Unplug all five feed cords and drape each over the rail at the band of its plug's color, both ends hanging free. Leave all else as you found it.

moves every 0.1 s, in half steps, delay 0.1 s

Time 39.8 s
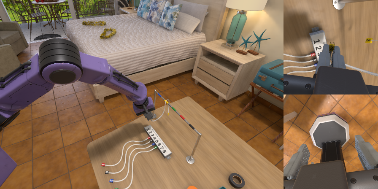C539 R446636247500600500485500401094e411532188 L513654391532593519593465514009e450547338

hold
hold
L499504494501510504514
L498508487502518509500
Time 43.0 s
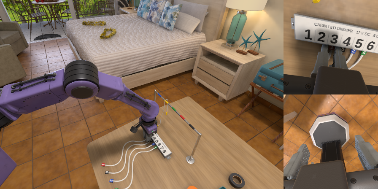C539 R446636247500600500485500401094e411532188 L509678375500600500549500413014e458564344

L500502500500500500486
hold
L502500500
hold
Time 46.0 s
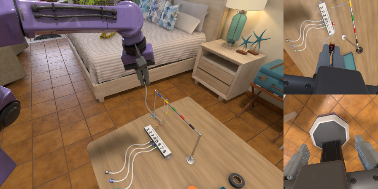C539 R446636247500600500485500401094e411532188 L504580365523596513597476499009e419523316

L581396515499476482500
L586400520500476478500
L593408523503476474500
L600426531506478469500
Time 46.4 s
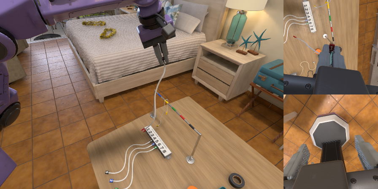C539 R446636247500600500485500401094e411532188 L521559369533593518592465516009e427525324

L603444536509480463500
L603466539510482457500
L598484541512486457500
L590514541512488457500
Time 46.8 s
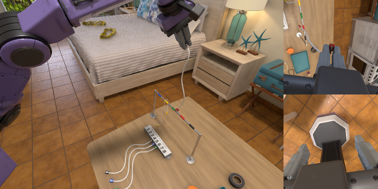C539 R446636247500600500485500401094e411532188 L539549375549583528579445525009e437532332

L581544537511490461500e527528477
L554582524507494475500e516522460
L524608511502496488500e508516455
L500626500498498500500
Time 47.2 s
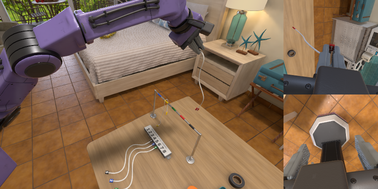C539 R446636247500600500485500401094e411532188 L552559381562570535566429526009e442537330

L489630494497500504500
L485630491497500507500
L487628494497500507500
L489616494497500507500
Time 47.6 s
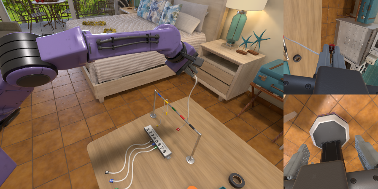C539 R446636247500600500485500401094e411532188 L550582380561572534567431527009e443539323

L491596496497500506500
L493558497
hold
hold
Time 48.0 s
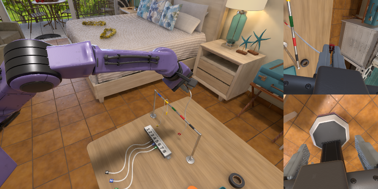C539 R446636247500600500485500401094e411532188 L549598379559574533569433528009e445541322

L498500500
hold
hold
L468504484494500511500
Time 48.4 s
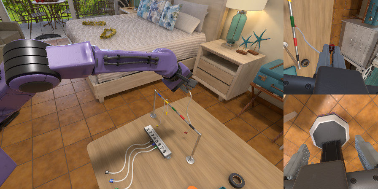C539 R446636247500600500485500401094e411532188 L549598379559574533569433528009e445541321

L435510468488500520500
L405520452484500530500e461468468
L394534446482500533500e460470466
L396556444484500530500e462472475
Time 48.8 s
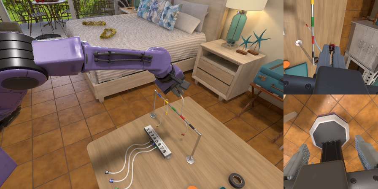C539 R446636247500600500485500401094e411532188 L540600375551581528575442532009e440537319

L408576448487500526500e465470493
L423596453490502521500e477478506
L438606460493504517500
L459616470498510512500
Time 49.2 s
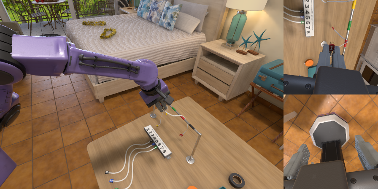C539 R446636247500600500485500401094e411532188 L523612365537590521583457536009e434532316

L479620482501514508500
L499622494505518507500
L517620505507520505500
L539612519507522503500
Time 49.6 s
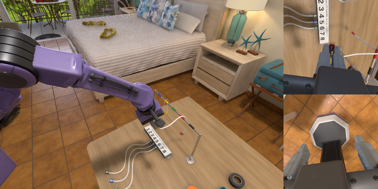C539 R446636247500600500485500401094e411532188 L518637361532593518589463527009e439536318

L555600531507520503500
L561578534506518503500
L555554531504514501500
L535528519
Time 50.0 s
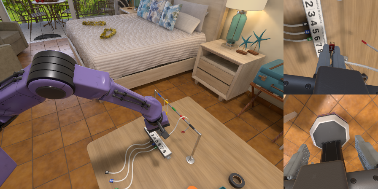C539 R446636247500600500485500401094e411532188 L527655366532593518593466515009e451549325

L517510509502504498500
hold
hold
hold
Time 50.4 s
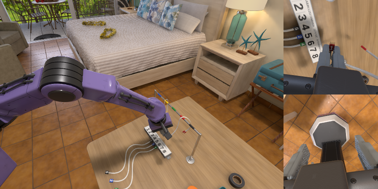C539 R446636247500600500485500401094e411532188 L530657368533593518593465512009e454554329

hold
hold
hold
hold
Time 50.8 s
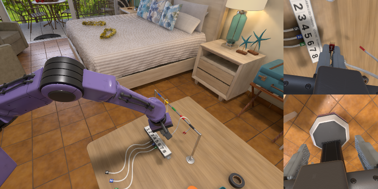C539 R446636247500600500485500401094e411532188 L531657368533593518593465512009e454554328

hold
hold
hold
hold
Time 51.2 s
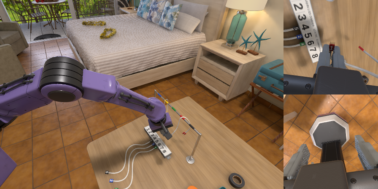C539 R446636247500600500485500401094e411532188 L531657368533593518593465512009e454554328

hold
hold
hold
hold
L492502501501508504514
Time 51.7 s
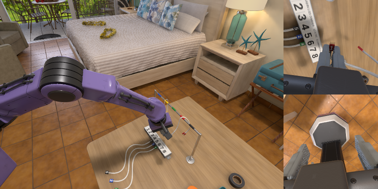C539 R446636247500600500485500401094e411532188 L531657368533593518593465512009e454554328

L486506501502518509500
L477512502504528513500
L473514503505534515500
L469516502505538517500
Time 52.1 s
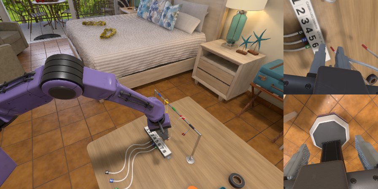C539 R446636247500600500485500401094e411532188 L528658368530594516595470500023e454553330

L469514502505538517491
L469516502503538517500
L469514504503538517500
L469516504503540517500
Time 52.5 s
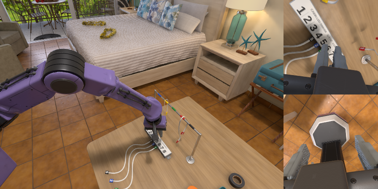C539 R446636247500600500485500401094e411532188 L522661369523597513595481476014e453552334

L469514504501540516500
L469516504501540516500
L471514503499538514500
L473518503499538514500
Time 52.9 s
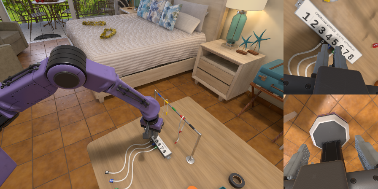C539 R446636247500600500485500401094e411532188 L517664370517598509589489455014e453551340

L477518504499540514500
L481524503497540514500
L487528502497540514500
L494532501495540513500
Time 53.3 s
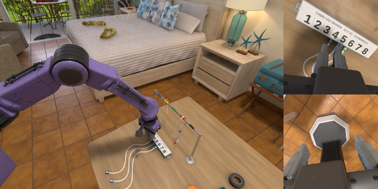C539 R446636247500600500485500401094e411532188 L513667370510599505575496434014e453553344

L498534502496540511500
L500532500496536509500
L498528500496530509500
L500516500497520506500
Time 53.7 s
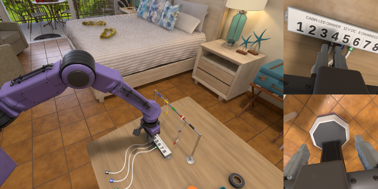C539 R446636247500600500485500401094e411532188 L512674370502600501554500416014e455559349

hold
L500500500
hold
hold
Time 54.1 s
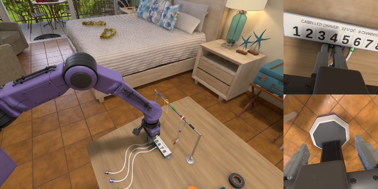C539 R446636247500600500485500401094e411532188 L512675370500600500548500413014e456561351

hold
L500510500
L500518500
L498520500
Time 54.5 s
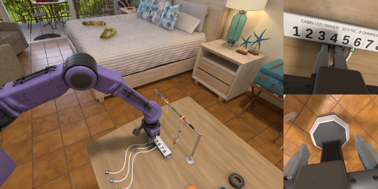C539 R446636247500600500485500401094e411532188 L512676370500600500549500413014e456561351

L500512500
L500506500
L500502500500500500486
L500500498
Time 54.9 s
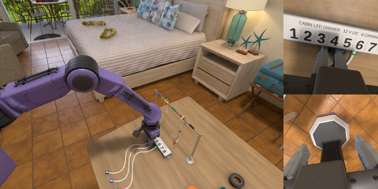C539 R446636247500600500485500401094e411532188 L512679370500600500549500413014e456563351

hold
hold
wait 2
L487498492
L472494485500498500500
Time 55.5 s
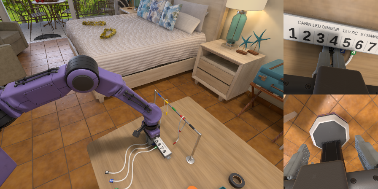C539 R446636247500600500485500401094e411532188 L512679370500600500549500413009e456564351

L462468477502488498500
L458434476503478496500
L462402475503468496500
L462388475501462496500
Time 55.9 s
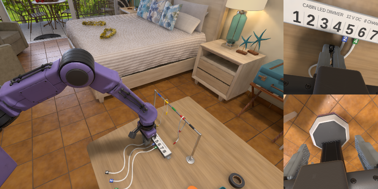C539 R446636247500600500485500401094e411532188 L507674367502600501554500416009e454555348

L462380475501460496500
L462380477501458494500e430408440
L462378477501458494500
L462378475501458494500
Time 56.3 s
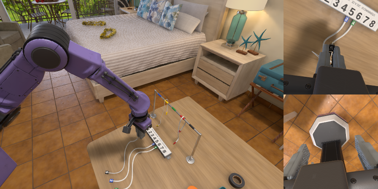C539 R446636247500600500485500401094e411532188 L500653362505600503573498431009e443537340

L468376476501460494500
L473374479499458492500
L485372481500458490500
L497372483500460490500
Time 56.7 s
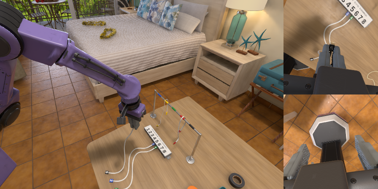C539 R446636247500600500485500401094e411532188 L494630358510599505588494453009e427525329

L513372486500462488500
L527372489501462486500
L542376494501464484500
L556380496501468482500
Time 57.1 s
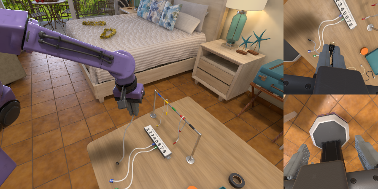C539 R446636247500600500485500401094e411532188 L495607356516598509596486476009e415520320

L567386500501472482500
L575390504501474482500
L580394507504476480500
L582396507502476478500
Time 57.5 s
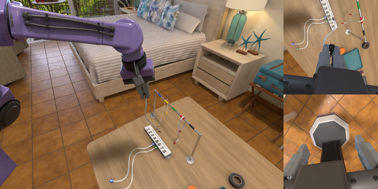C539 R446636247500600500485500401094e411532188 L504588355524596513597477492009e415521318

L584396506502476478500
L584396508500476478500
L590400511503476474500
L597408516504476470500
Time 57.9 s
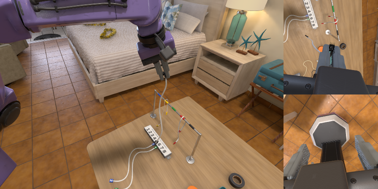C539 R446636247500600500485500401094e411532188 L521566357534592519593464509009e423524320

L602424521505478464500
L605442528507482461500
L603464536510484457500
L599484539510488457500
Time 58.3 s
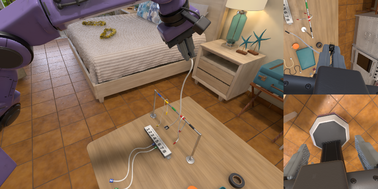C539 R446636247500600500485500401094e411532188 L539551360548583527582446520009e434530326

L592512540510490457500
L585542536509490463500
L557578523
L527608509499496492500
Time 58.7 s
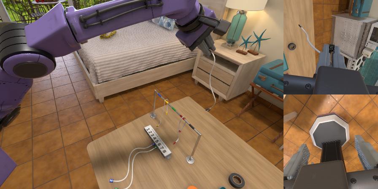C539 R446636247500600500485500401094e411532188 L556552367565568535564427523009e442537327

L502626498495500503500e505514464
L489632496494500511500e507516471
L485632495494500513500e510518479
L487632494494500513500
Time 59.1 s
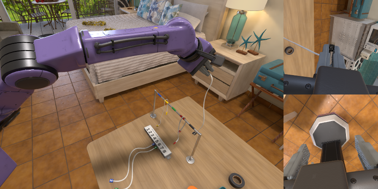C539 R446636247500600500485500401094e411532188 L558573368565567536563426525009e443540321

L489618494494500511500
L491596494494500509500
L493558497497500507500
hold
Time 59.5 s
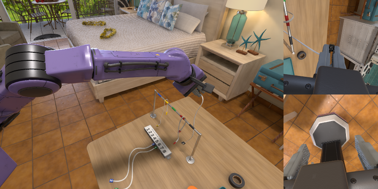C539 R446636247500600500485500401094e411532188 L556595367560573533568432527009e446543320

hold
L498500500
hold
hold
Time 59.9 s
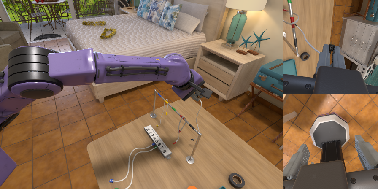C539 R446636247500600500485500401094e411532188 L556598367558575532569434528009e446544320

L468504484494500509500
L435512466488500520500
L406520450485500528500
L395534442482500531500
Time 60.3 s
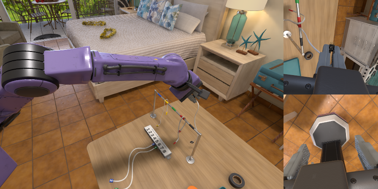C539 R447636247500600500485500401094e411532188 L551599364555578530572438530009e444541318

L398554444484500530500
L410576447487500526500e469474492
L425596454490502521500e481480505
L440606460493504517500e494492509
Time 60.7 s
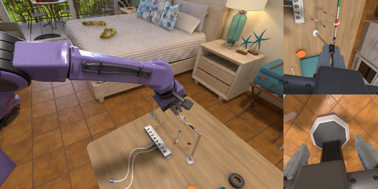C539 R446636247500600500485500401094e411532188 L535606355542588523581452534009e436535314

L458614472497508514500
L477620481502512511500
L499622494505518507500
L517622505505520505500
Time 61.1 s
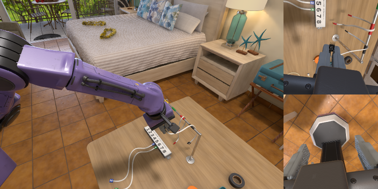C539 R446636247500600500485500401094e411532188 L525628348533593519587463532009e438536315

L539612519506522503500
L555600531507522503500
L561576534506518501500
L555554531506514501500
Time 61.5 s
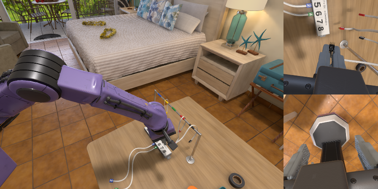C539 R446636247500600500485500401094e411532188 L529647350532593518591465521009e449548320

L537528519
L517510509
hold
hold
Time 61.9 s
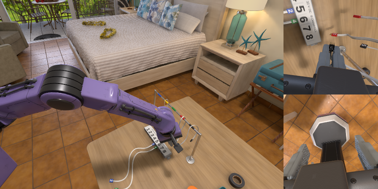C539 R447636247500600500485500401094e411532188 L538657355532593518593465512009e455557325

hold
hold
hold
hold
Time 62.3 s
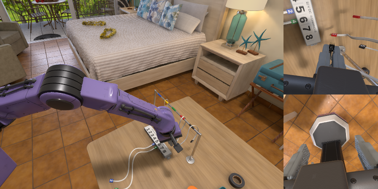C539 R446636247500600500485500401094e411532188 L538657355532593518593465512009e455557325

hold
hold
L491502504501510504514
L482508509502518509500
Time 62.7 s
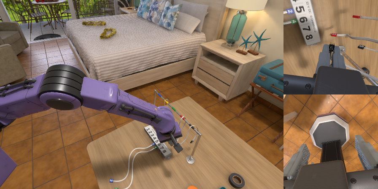C539 R446636247500600500485500401094e411532188 L538657355532593518593465512009e455557325

L471512513504528513500
L467514514505534515500
L462514517505538517500
L460516517505538517491
